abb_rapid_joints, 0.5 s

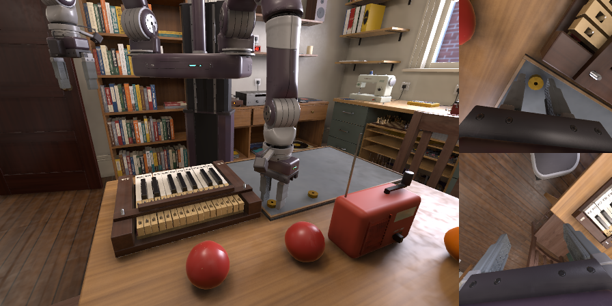R joints 6 14 22 123 0 21 -6, 348 -220 296, 0 0 -100, 0 100 0, 94. L joints 30 61 38 72 -1 10 122, 380 373 31, -1 0 -100, -48 -87 1, 36. Torso joints 824. Base. Camera 861 391 341, -90 -25 -36, -27 96 1
T_ROB_R: MoveAbsJ [6.3,13.5,22.3,123.2,-0.2,21.0,-6.1], vmax, fine, tool0;
T_ROB_R: g_MoveTo 94.0;
T_ROB_L: MoveAbsJ [29.9,60.9,37.6,72.0,-0.5,9.8,121.6], vmax, fine, tool0;
T_ROB_L: g_MoveTo 35.9;
Set_torso [824.2];
Set_base [0.0,0.0,0.0];

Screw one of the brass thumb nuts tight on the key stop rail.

T_ROB_L: MoveAbsJ [29.6,61.7,37.8,71.4,-2.8,9.1,124.2], vmax, fine, tool0;
T_ROB_L: g_MoveTo 30.9;
Set_base [0.1,0.0,0.0];
